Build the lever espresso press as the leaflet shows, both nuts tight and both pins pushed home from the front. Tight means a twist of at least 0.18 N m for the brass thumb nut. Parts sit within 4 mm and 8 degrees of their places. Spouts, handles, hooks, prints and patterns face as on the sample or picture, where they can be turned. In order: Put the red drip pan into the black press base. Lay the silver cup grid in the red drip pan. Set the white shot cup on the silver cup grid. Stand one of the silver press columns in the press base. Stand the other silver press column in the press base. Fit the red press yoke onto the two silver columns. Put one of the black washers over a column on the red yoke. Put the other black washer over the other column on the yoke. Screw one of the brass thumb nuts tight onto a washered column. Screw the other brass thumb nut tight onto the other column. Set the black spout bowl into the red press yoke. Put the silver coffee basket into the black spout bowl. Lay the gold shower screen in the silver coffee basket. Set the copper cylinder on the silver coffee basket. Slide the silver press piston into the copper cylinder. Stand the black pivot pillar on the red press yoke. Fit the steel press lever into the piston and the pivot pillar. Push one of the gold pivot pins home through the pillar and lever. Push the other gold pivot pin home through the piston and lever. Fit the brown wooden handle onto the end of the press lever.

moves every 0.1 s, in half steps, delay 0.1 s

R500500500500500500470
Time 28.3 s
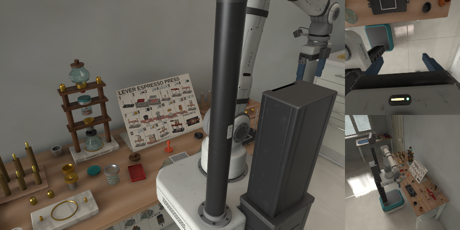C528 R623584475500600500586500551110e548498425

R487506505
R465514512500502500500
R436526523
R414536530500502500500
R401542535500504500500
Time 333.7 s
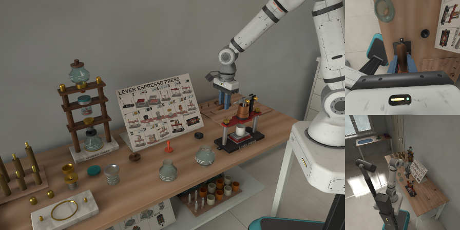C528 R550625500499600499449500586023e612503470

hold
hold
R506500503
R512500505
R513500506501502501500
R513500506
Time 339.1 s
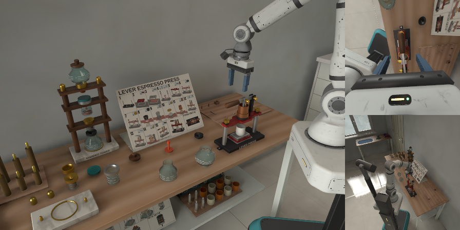C528 R565602508499600500449499586080e632498462

R507482504
hold
hold
hold
hold
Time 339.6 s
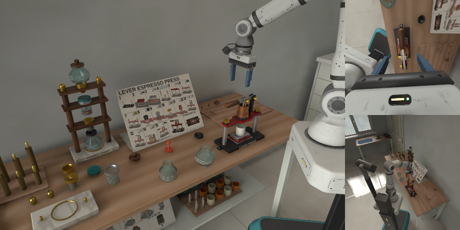C528 R566600509499600500449500586080e634497461

hold
hold
hold
hold
hold
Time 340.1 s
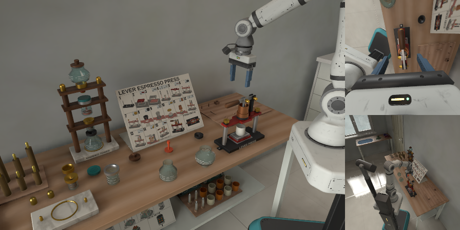C528 R566600509499600500449500586080e634497461

done
